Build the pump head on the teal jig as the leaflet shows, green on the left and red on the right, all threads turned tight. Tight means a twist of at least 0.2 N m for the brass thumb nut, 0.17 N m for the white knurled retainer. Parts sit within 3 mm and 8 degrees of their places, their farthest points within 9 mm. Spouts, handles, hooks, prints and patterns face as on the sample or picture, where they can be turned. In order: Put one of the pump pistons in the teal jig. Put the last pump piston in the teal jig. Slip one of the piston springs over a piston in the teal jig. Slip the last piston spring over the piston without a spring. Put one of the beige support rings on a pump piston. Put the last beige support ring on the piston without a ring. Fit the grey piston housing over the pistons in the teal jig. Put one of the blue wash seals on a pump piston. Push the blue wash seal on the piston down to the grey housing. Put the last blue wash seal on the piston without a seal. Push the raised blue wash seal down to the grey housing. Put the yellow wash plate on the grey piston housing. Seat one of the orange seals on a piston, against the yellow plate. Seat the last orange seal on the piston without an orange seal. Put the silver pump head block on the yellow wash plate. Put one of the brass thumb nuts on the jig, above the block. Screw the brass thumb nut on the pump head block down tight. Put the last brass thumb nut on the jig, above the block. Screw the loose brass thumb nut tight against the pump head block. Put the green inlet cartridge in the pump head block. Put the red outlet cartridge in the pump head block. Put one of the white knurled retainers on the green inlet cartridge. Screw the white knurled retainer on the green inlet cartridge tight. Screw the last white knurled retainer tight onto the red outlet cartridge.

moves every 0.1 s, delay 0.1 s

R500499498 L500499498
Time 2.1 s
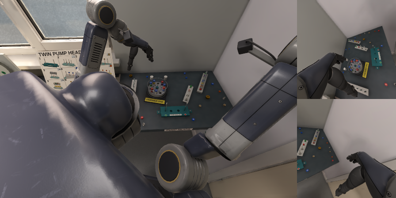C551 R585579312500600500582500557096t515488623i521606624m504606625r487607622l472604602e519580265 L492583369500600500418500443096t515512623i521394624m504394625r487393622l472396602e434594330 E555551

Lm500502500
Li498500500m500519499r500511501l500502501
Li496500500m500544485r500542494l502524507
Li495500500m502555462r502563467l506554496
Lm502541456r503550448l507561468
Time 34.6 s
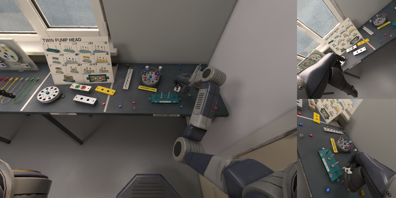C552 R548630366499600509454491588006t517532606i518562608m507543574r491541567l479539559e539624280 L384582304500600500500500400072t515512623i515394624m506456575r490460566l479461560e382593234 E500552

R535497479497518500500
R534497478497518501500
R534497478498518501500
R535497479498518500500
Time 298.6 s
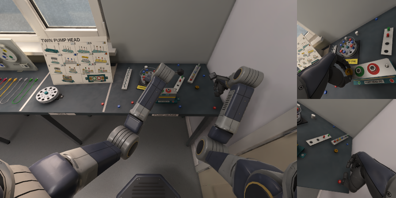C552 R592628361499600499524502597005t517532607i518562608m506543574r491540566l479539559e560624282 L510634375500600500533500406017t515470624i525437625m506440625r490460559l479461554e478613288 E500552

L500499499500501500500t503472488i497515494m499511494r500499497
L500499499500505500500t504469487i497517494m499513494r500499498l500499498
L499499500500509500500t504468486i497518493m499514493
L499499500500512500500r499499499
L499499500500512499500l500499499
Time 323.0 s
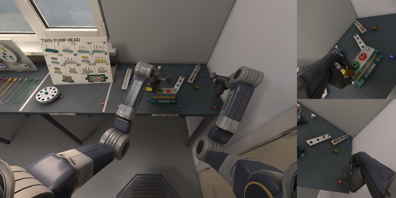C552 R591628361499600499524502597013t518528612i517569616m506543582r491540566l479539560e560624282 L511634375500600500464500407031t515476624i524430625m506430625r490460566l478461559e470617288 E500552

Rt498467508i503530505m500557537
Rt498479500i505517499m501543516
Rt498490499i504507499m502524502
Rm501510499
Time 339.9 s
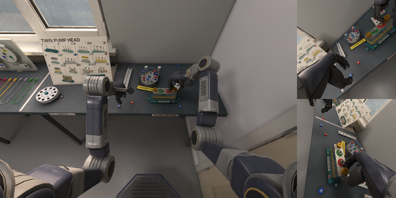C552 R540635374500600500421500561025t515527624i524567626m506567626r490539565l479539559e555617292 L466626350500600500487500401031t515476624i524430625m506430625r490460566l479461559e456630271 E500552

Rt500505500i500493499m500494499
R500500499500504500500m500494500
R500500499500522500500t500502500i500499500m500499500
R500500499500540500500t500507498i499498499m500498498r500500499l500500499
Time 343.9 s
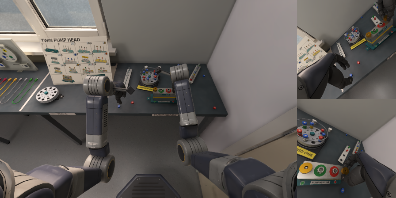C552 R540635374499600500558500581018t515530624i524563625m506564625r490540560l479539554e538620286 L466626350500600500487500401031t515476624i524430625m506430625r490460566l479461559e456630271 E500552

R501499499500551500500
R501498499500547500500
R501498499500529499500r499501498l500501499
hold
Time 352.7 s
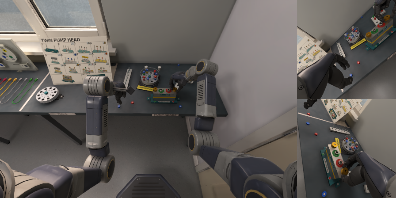C552 R540635374500600500444500583019t514529625i524563626m506564626r490540566l479539559e552621288 L466626350500600500487500401031t515476624i524430625m506430625r490460566l479461559e456630271 E500552

R500499499500550500500t503512497i498493498m499493498r500500497l501501497
R500499500500550500500t503511497r500500497l501501497
R500499499500551499500
R500499499500551499500r500500497l500500498
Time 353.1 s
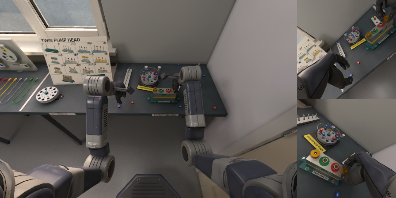C552 R540635374499600500524501597018t515530624i524563626m506563626r490540561l479540555e543623283 L466626350500600500487500401031t515476624i524430625m506430625r490460566l479461559e456630271 E500552

R501499499500550500500
R501499499500550500500r500501497l500500498
R501499499500551500500
R501498499500547499500
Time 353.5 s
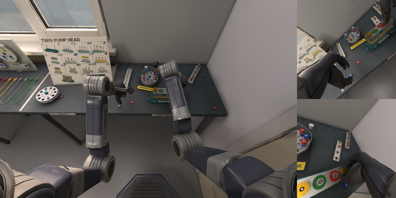C552 R540635374499600500579501562018t516530624i524563626m506563626r490540559l479540553e536618288 L466626350500600500487500401031t515476624i524430625m506430625r490460566l479461559e456630271 E500552

R500498499500529499500t500512497m500495498r499501499l500501499
hold
R501498498
R501498498500500500500i499493498r500501499l500501499
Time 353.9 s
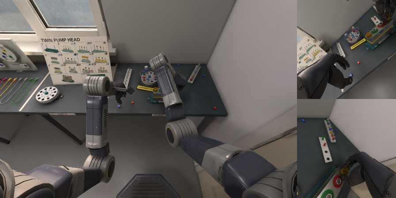C552 R540635374500600500598500521018t515530624i524563626m506563626r490542557l478541552e530609295 L466626350500600500487500401031t515476624i524430625m506430625r490460566l479461559e456630270 E500552

hold
hold
Rt501509497i499495498m500496498
R501499498500496501500t500503499i500498499m500499499
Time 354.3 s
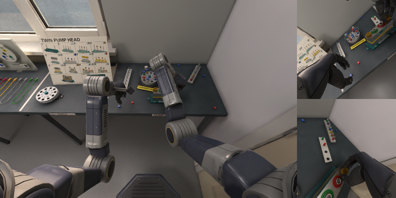C552 R540635374500600500598500521018t515530624i524563626m506563626r490542556l478542551e530609295 L466626350500600500487500401031t515476624i524430625m506430625r490460566l479461559e456630271 E500552

R501499499500479501500t500499500i500501500m500501500
R501499499500460500500t500498500i500502500m500502500
R500499498501451500500t499497500i500503500m500503500
R500499498501450500500
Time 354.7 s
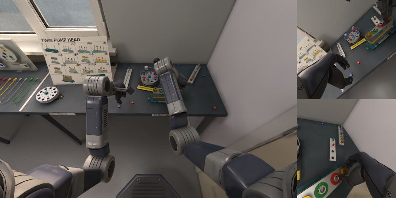C552 R540635374500600500576500565024t516527624i524566626m506565625r490542556l478542551e536618288 L466626350500600500487500401031t515476624i524430625m506430625r490460566l479461559e456630271 E500552

R500500499500450500500t500499500
R501500500500450500500i500501500m500501500r500499502l500499501
R501499500500450500500t500501500r500499504l500499503
R500499499500450500500l501497504
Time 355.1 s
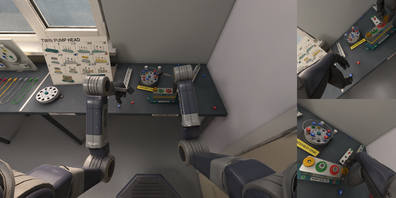C552 R540635374500600500520500598026t515526624i524567625m506567625r490542557l478541551e543623283 L466626350500600500487500401031t515476624i524430625m506430625r490460566l479461559e456630271 E500552

R500500499500450501500r500499506l501499505
R501500499500450501500i500499500r500499505
R501500499500450500500r500499505l501499503
R500499499500453500500t500504500i500495500m501496500l500500503
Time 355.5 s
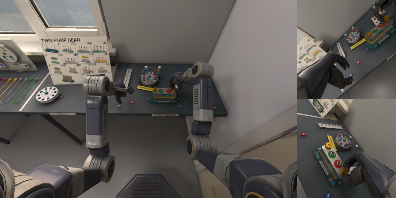C552 R540635374500600500448500586025t515527624i524567626m506567625r490540564l479539557e550622286 L466626350500600500487500401031t515476624i524430625m506430625r490460566l479461559e456630271 E500552

R500499499500470501500t500505500i500494500m501495500
R500499499500493501500t500505500i500494500m500495500
R499499498500520500500t500501500i499498500m500499500
R499500498500540500500t500506498i499497498m500498498
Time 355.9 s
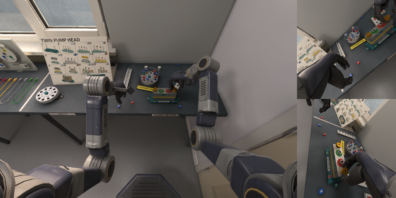C552 R540635374500600500425500566020t515529625i525563626m506564626r490540566l478539559e555617292 L466626350500600500487500401031t515476624i524430625m506430625r490460566l479461559e456630271 E500552

R500500498500549500500t501510497i499495498m500496498r500500497l501500497
R500499499500550500500t502513496i499494498m500494497
R500499500500550500500t502511497m499493498r500500497e480505489
R500499500500550500500r500500497l501500498
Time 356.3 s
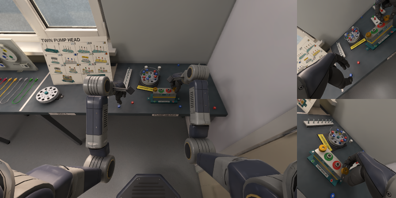C552 R540635374499600499487500599018t514530624i524563625m507564625r490540563l479539557e549623284 L466626350500600500487500401031t515476624i524430625m506430625r490460566l479461559e456630271 E500552

R500499499500551499500l501500498
R500499499500551499500t502511497r500500497l500500498
R501499499500550499500r500500497l500500498
R501499499500550500500
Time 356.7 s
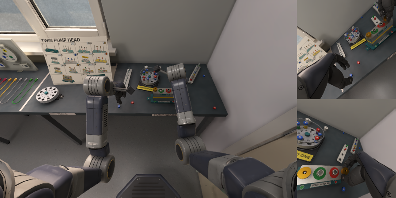C552 R540635374499600500559500581018t515530624i524563625m506564625r490540560l479539554e540622284 L466626350500600500487500401031t515476624i524430625m506430625r490460566l479461559e456630271 E500552

R501499499500551500500r500501498l500501498
R501499499500547500500t501508498i499495499m500496499
R501498498500529499500t500503500i500498500m500499500r499500500l501500500
R501498498500506500500t500499500i500501500m500501500r500499501l500499501
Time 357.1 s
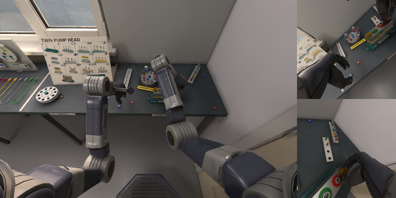C552 R540635374500600500597500522019t515529624i524563626m506564626r490540558l479540552e530610295 L466626350500600500487500401031t515476624i524430625m506430625r490460566l479461559e456630270 E500552

R501499499500480500500t500498500i500502500m500502500
R501500499500460500500i500503500m500502500
R500499498500452500500i500502500m500502500
R500499499501450501500
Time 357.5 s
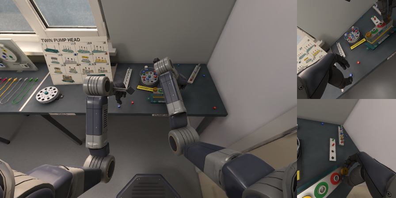C552 R540635374500600499576500565024t515527625i525566626m506566626r490539559l478539553e536618288 L466626350500600500487500401031t515476624i524430625m506430625r490460566l479461559e456630271 E500552

R500500500501449501500
R501500499500450500500i500501500r500500503l501500502
R501499499500450500500
R500499499500450500500i499500500r500500503l500500502
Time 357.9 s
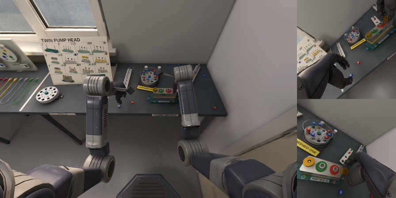C552 R540635374500600499520501598024t515527624i524567626m506567626r491539560l479539554e542623283 L466626350500600500487500401031t515476624i524430625m506430625r490460566l479461559e456630271 E500552

R500499499501450500500r500500502l500500502
R501499499500450501500r500500502
R501500499500450501500r500500502l500500502
R500499500500453500500l500500502
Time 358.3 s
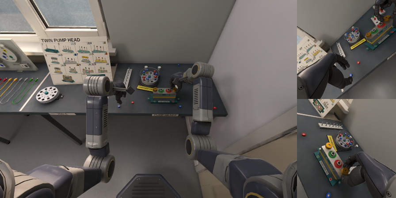C552 R540635374500600500440500580024t515527624i523566626m506567626r491539564l479539557e552620289 L466626350500600500487500401031t515476624i524430625m506430625r490460566l479461559e456630271 E500552

R500499499500470500500r500500502
Rr500501501l500500502
Rr500501501
hold
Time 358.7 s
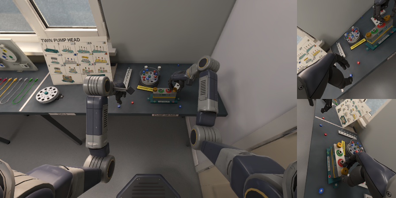C552 R540635374500600500421500562024t515527624i523566626m506567626r491540565l478539559e554617293 L466626350500600500487500401031t515476624i524430625m506430625r490460566l479461559e456630271 E500552

hold
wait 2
R499500499
hold
hold
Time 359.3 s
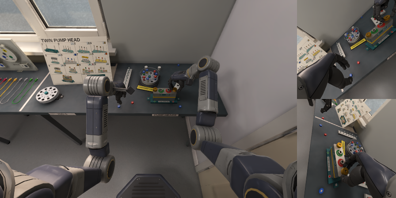C552 R540635374500600500422500562024t515527624i523566626m506567626r491540566l478539560e554617293 L466626350500600500487500401031t515476624i524430625m506430625r490460566l479461559e456630271 E500552

hold
Rt500505500i500494500m501494500
R500499499500504500500
R500499499500521500500t500501500i500493500m500494500
R500500499500539500500t500504499i500497499m500497498
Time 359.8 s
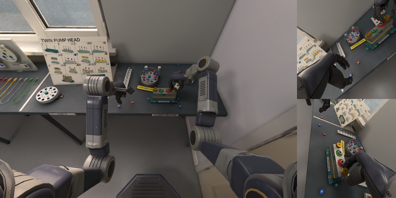C552 R540635374500600499426500567020t515528625i524563626m507564627r491540566l478539560e554617292 L466626350500600500487500401031t515476624i524430625m506430625r490460566l479461559e456630271 E500552

R500500498500548500500t501509497i499496498m499496497r499500499l501500499
R500500498500550500500t502514496i499495498m500495497r500500497l501500497
R500499499500550500500i499494498m499493497r500500497
R500499499500550499500r500500497l501500497
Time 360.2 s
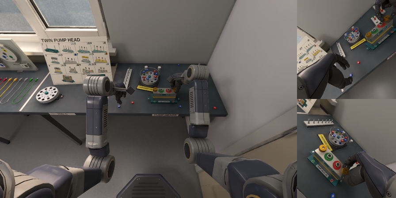C552 R540635374499600499487501599018t514530624i524563626m506564626r490540564l479539558e548623284 L466626350500600500487500401031t515476624i524430625m506430625r490460566l479461559e456630271 E500552

R500499499500551499500r500500497l501500497
R500499499500551499500t502510498r500500497
R501499499500550500500i498493498r500500497l500500498
R501499499500550500500t503511497r500501497l500500498
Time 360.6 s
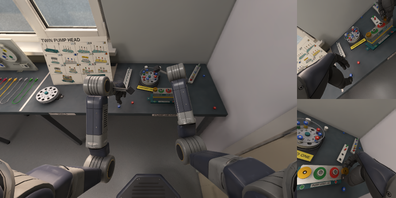C552 R540635374499600500566501575018t515530624i524563626m506564625r491540560l479539554e538620286 L466626350500600500487500401031t515476624i524430625m506430625r490460566l479461559e456630271 E500552

R501499499500551499500l500500498
R500499498500547499500t501507498i499495499m500496499
R500498498500529500500t500503500i500498500m500499500r500500501l500500501
R500498498500507500500t499499500i500501500m500501500r500499501
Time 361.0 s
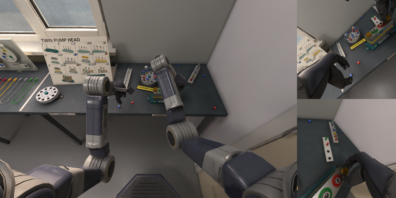C552 R540635374500600500597500522019t516530624i524563626m506564626r491541558l479539553e531610295 L466626350500600500487500401031t515476624i524430625m506430625r490460566l479461559e456630270 E500552

R501499499500480500500t499498500i500502500m500502500r500499501
R501500499500460500500t499497499i500503499m500503499
R500499498501451500500t500498500
R500499499501450501500t500499500m500501500
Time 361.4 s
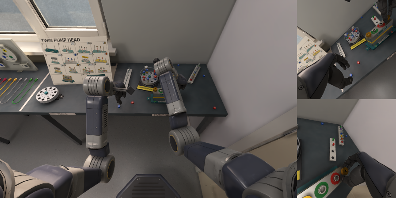C552 R540635374500600500576500565025t515527624i524566626m506567625r491540559l479539554e536618288 L466626350500600500487500401031t515476624i524430625m506430625r490460566l479461559e456630271 E500552

R500500500500450500500i500501500r500500502l500500501
R501500500500450500500r500500503l500500502
R501499499500450500500r499500503l500500504
R501499499500450500500m501500500r499501503
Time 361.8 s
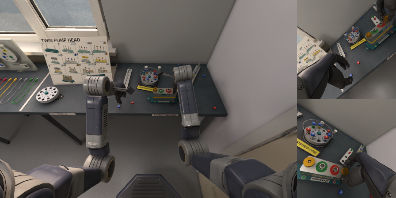C552 R540635374500600499511501599026t515526624i524567625m506567625r491540562l478539556e544624282 L466626350500600500487500401031t515476624i524430625m506430625r490460566l479461559e456630271 E500552

R500499499500450500500t500501500r500501504
R500499499500450501500l500500502
R500500499500449501500r500500502
R500499499500453501500t500504500i500495500m500495500
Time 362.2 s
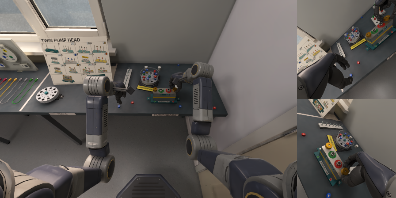C552 R540635374500600499440501580025t515527624i524567625m507567625r490540565l478539559e552620289 L466626350500600500487500401031t515476624i524430625m506430625r490460566l479461559e456630271 E500552

R500499499501471501500t500505500l501500501
R500499499501493500500t499500500i500494500m500494500
R500499499500519500500t499500500i500494500m500499500
R500500499499540500500t499505498i499498499m500497498e484515480
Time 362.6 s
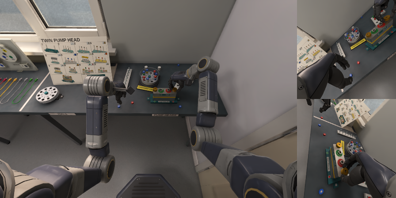C552 R540635374500600500425500566021t516527625i524563626m507564626r490540566l479539560e554617292 L466626350500600500487500401031t515476624i524430625m506430625r490460566l479461559e456630271 E500552

R500500498500549500500t501511497i499498498m499495497r500500498l500500498
R500499498500550500500t502514496i498496498m499493497r500500497
R500499499500550500500t503512497l501500497
R500499500500551500500r500500497
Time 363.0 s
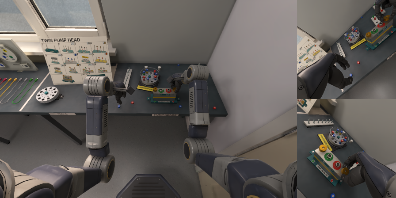C552 R540635374499600499496501600018t515530624i524563625m506564626r490540563l479539558e546624282 L466626350500600500487500401031t515476624i524430625m506430625r490460566l479461559e456630271 E500552

R500499499500551499500i499494498r500500497l501501497
R500499499500550499500
R501499499500550500500r500500497l500500498
R501499499500551500500l500500498
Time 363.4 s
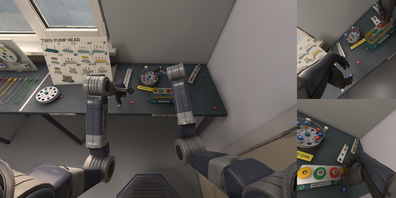C552 R540635374499600500566501575018t516530624i524563625m506563625r490540560l479540555e537620286 L466626350500600500487500401031t515476624i524430625m506430625r490460566l479461559e456630271 E500552

R500499499500551499500t501511497r500501497l500500498
R500498498500547499500
R500498498500529500500l500501498
R501498498500510500500
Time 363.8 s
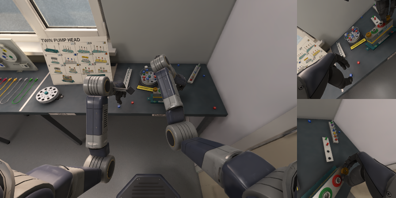C552 R540635374500600500598500522018t516530624i524563625m506563626r490541557l479540552e530610295 L466626350500600500487500401031t515476624i524430625m506430625r490460566l479461559e456630270 E500552

Rr499501499
hold
Rt500508498i499495499m500495498r500501499l500501500
Rt500503500i500498500m500498500r501500500l500501500
R500499499500496500500t500499500i500501500m500501500l500499500
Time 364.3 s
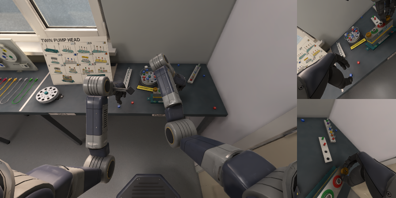C552 R540635374500600500598500521019t516529624i524563626m506563626r490542556l478542551e530609295 L466626350500600500487500401031t515476624i524430625m506430625r490460566l479461559e456630270 E500552

R500499499500478501500t500498500i500502500m500502500r500499501l500499500
R500499499500460501500m500502499
R501499499501451500500i500502500m500502500l500500501
R501500499501450500500
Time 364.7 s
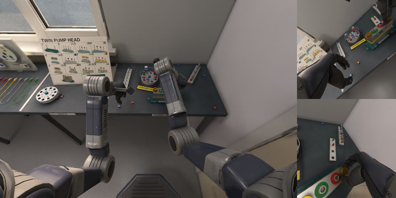C552 R540635374500600500576500565023t516528624i524566626m506566625r490541557l478541552e535618288 L466626350500600500487500401031t515476624i524430625m506430625r490460566l479461559e456630271 E500552

R501500499500450500500m500501500r500500502l501500501
R500499499500450500500t499500500l501499504
R500499499500450500500
R501499499500450500500r500500502l500499504
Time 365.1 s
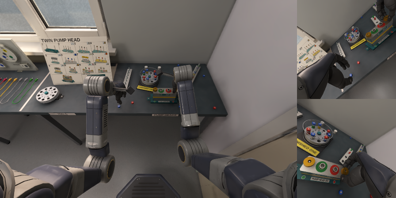C552 R540635374500600499511501599024t516527624i524566626m506567625r490541559l479540555e544624282 L466626350500600500487500401031t515476624i524430625m506430625r490460566l479461559e456630271 E500552

R501500499500450501500l500499504
R500500499500450501500r500500502l500499502
R500500499500450500500r500500502l500500502
R501499499500453500500t499504500i499495500m500495500r500499505
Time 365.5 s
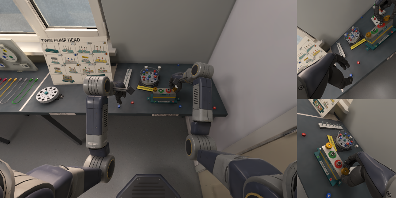C552 R540635374500600500448501586024t516527624i524566626m506567625r490541561l478539558e549622286 L466626350500600500487500401031t515476624i524430625m506430625r490460566l479461559e456630271 E500552

R501499499500470501500t499500500i499494500
R500499499500493501500i500494500m500495500
R500499499500520500500t500503499i500498499m500499499
R500500498500540500500t500509498i499497498m500498498r499501499l501500499
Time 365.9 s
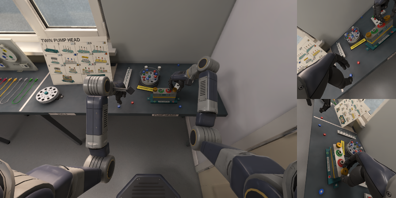C552 R540635374500600499430500572021t515527624i524562626m506563626r491540566l478539559e553619290 L466626350500600500487500401031t515476624i524430625m506430625r490460566l479461559e456630270 E500552

R500499498500549500500t501514497i499496498m500496498r500500497l501500497
R500499499500550500500t502512497i499495498m500495498r500500497
R500499500500550500500m500494498r500500497
R500499500500550500500r500500497l501500498
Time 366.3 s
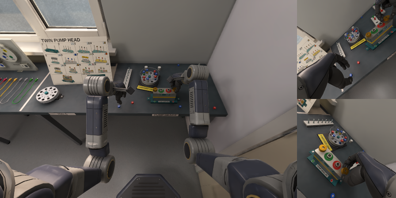C552 R540635374499600499497501600018t514530624i524563625m506564625r490540563l479539556e546624283 L466626350500600500487500401031t515476624i524430625m506430625r490460566l479461559e456630271 E500552

R500499499500550499500i499494499r500500497l501501498
R500499499500551499500r500500497l500501498
R500499499500551499500r500500497l500500498
R501499499500551500500t503510498l500500498
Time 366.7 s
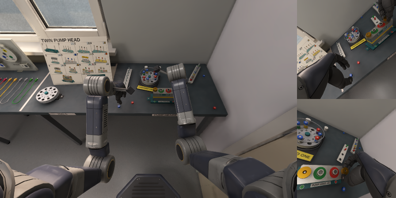C552 R540635374500600500566501575018t515530624i524563626m506564625r491540559l479540554e538620286 L466626350500600500487500401031t515476624i524430625m506430625r490460566l479461559e456630271 E500552

R501499499500550500500
R500499499500547499500t502508498i499495498m500496498r500501499
R500498499500529499500t500503499i500498499m500499499
R500498499501506500500t499500500i500501500m500501500r500500501l500500501
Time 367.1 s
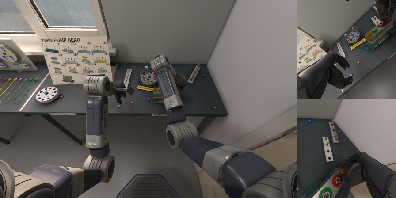C552 R540635374500600500597500524019t515530624i524563626m506564625r491540558l479540552e531611294 L466626350500600500487500401031t515476624i524430625m506430625r490460566l479461559e456630271 E500552

R501499499501480501500t499498500i500502500m500502500
R501499498500460501500t500498500i500502500m500502500
R501499498500451500500
R501500499500450500500i500501500
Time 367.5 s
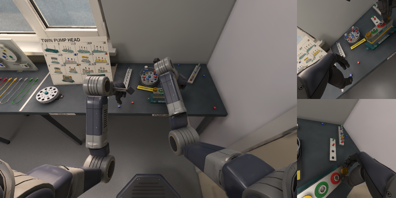C552 R540635374499600500576501565024t515527624i525566626m506566625r491540559l479540553e536618288 L466626350500600500487500401031t515476624i524430625m506430625r490460566l479461559e456630271 E500552

R500500500500450500500
R500499499501450500500i499502500r500500502l500500502
R500499499501450500500i499501500l500499504
R500500499500450500500
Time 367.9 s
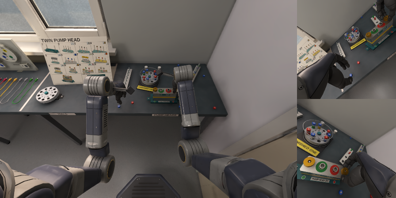C552 R540635374500600500511500599025t515527624i524567626m506567625r491540561l479540555e544624282 L466626350500600500487500401031t515476624i524430625m506430625r490460566l479461559e456630271 E500552

R501500499500450500500r500500502l500499503
R501499499500450500500
R500499499500450501500r500500502l500500502e514485524
R500499499500453501500r499500502
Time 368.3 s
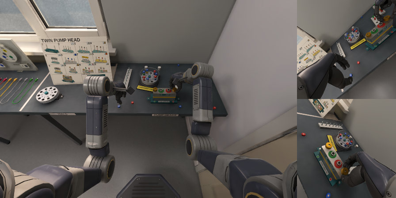C552 R540635374501600500448501585025t515527624i524567626m506567625r491540562l478539558e550622286 L466626350500600500487500401031t515476624i524430625m506430625r490460566l479461559e456630271 E500552

R500499499500470501500
Rr500500502
hold
R500499498500500500500l501500500
